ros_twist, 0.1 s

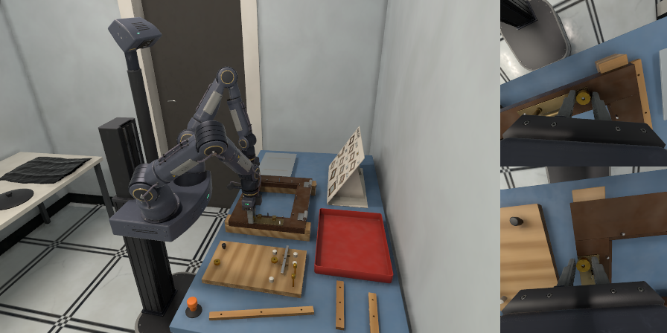R 397 -8 88, 0 0 -100, 1 100 0, 30. L 315 304 89, 1 0 -100, 44 90 1, 31. Base. Camera 705 -1111 907, -24 86 -45, 97 24 -5

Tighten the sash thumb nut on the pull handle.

right_twist: {linear: {x: 0.000, y: 0.000, z: 0.000}, angular: {x: -0.04, y: 0.00, z: 1.88}}
right_gripper: {position: 0.038}
left_twist: {linear: {x: -0.008, y: 0.000, z: 0.006}, angular: {x: -0.01, y: -0.02, z: -1.77}}
left_gripper: {position: 0.017}
cmd_vel: {linear: {x: 0.000, y: 0.000}, angular: {z: 0.00}}
